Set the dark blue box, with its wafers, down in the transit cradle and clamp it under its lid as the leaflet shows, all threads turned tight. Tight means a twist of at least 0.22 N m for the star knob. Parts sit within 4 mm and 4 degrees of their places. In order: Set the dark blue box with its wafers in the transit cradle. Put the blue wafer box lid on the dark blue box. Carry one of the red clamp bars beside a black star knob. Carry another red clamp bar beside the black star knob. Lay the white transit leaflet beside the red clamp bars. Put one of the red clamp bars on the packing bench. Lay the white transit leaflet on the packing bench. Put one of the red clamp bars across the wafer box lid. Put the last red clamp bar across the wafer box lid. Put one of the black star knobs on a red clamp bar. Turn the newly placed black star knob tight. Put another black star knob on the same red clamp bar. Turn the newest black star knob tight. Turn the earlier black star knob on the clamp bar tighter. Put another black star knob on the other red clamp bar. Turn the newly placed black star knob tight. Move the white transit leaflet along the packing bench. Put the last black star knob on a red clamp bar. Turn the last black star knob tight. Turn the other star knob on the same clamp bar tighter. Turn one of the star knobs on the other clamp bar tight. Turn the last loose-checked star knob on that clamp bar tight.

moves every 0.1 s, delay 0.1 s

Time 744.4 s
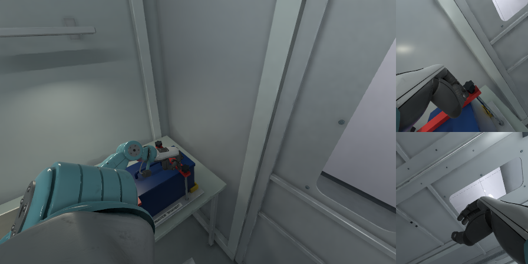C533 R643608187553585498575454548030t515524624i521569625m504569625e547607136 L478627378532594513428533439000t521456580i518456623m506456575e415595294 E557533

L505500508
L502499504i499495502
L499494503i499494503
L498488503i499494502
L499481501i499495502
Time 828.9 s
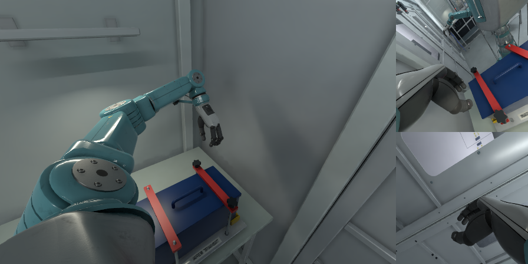C533 R643607187553585498575454548030t515524624i521569625m504569625e547607136 L510592378499600500432499573031t516475624i521431625m504428625e449555348 E557533

L534468469499482499500t500497500i500502500m500501500e497494500
L534471467499482499500t500502500i500498500
L535474465499482499500t500502500
L534476463500482499500
L534477462500483500500
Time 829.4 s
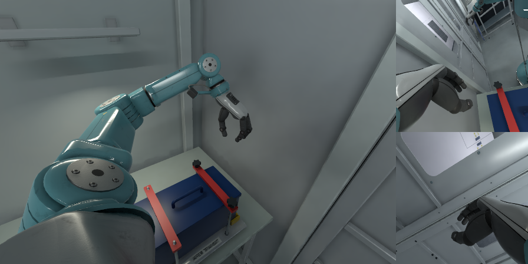C533 R643607187553584498575454548030t515524624i521569625m504569625e547607136 L528575362500600500412500547032t515476624i521430625m504429625e448552349 E557533

L534479461499483500500
L535481460499482499500
L534484459499481499500
L533487457500481499500
L532491457500481500500
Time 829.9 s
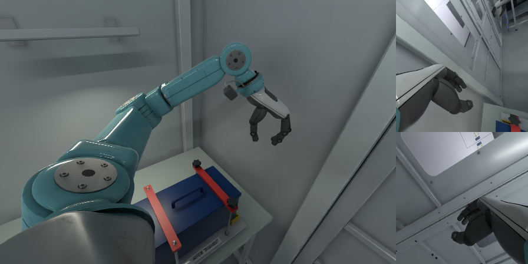C533 R643607187553585498575454548030t515524624i521569625m504569625e547607136 L548564339500600500401500513033t515477624i521429625m504429625e466552351 E557533

L530494458499481500500
L528499459499480499500
L525503460500480499500
L521508463500480500500e543495489
L518514466500481500500e538498488
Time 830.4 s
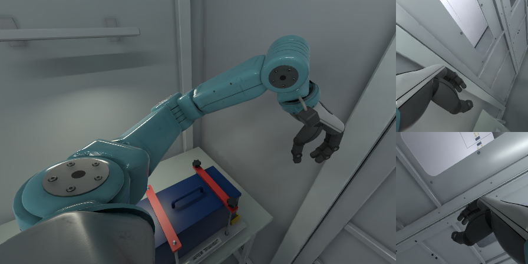C533 R643607187553585498575454548030t515524624i521569625m504569625e547607136 L562563319500600500402500481033t515477624i521429625m504429625e485551349 E557533

L513525467500483500500e532505487
L508535469500486499500e523505489
L501537479500491499500e509508495
L496534490e498513500
L493532495e492516502
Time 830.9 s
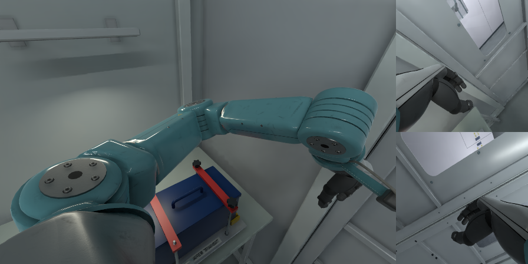C533 R643608187553585498575454548030t515524624i521569625m504569625e547607136 L567578303500600501411501454033t515477624i521429625m504429625e499554344 E557533

L493530496
L495518497
L498507499
hold
hold
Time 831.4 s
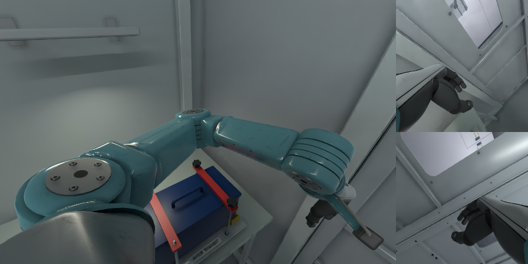C533 R643607187553584498575454548030t515524624i521569625m504569625e547607136 L565588301500600500411501454033t515477624i521429625m504429625e497558344 E557533

hold
B499500504
B496501511
B493503518
B491504525
B488504533
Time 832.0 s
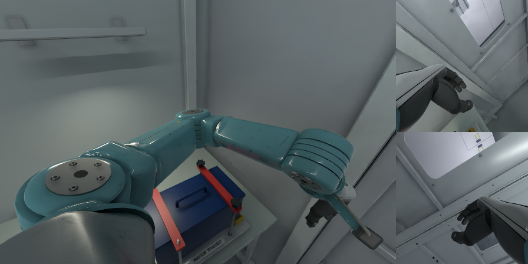C533 R643607187553585498575454548030t515524624i521569625m504569625e546607136 L565588302500600500411500455033t515477624i521429625m504429625e496558344 E557533

B485504540
B483505547
B481506553
B479506558
B477506563
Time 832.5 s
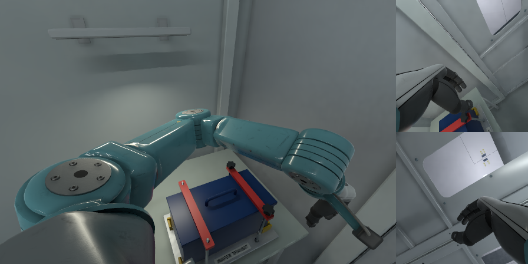C533 R643607187553585498575454548030t515524624i521569625m504569625e547607136 L565588301500600500411501455033t515477624i521429625m504429625e497558344 E557533

B476507568
B474508572
B472508575
B471508578
B471508580
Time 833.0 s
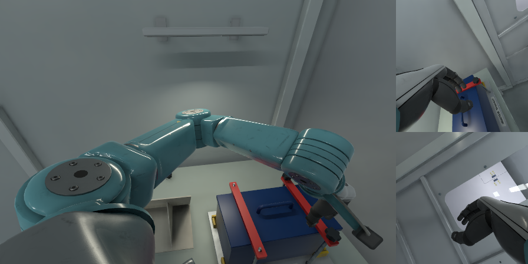C533 R643607187553585498575454548030t515524624i521569625m504569625e548607137 L565588301500600500411501455033t515477624i521429625m504429625e491558344 E557533

B471508581
B470508582
B470508583
B470508582
B471508580
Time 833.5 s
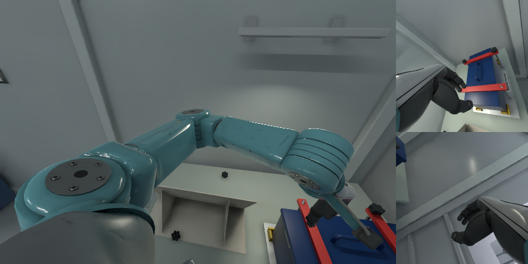C533 R643607187553585498575454548030t515524624i521569625m504569625e548607137 L565588301501600500411501455033t515477624i521429625m504429625e491558344 E557533

B471508578
B472507576
B474507573
B476507568
B477507563
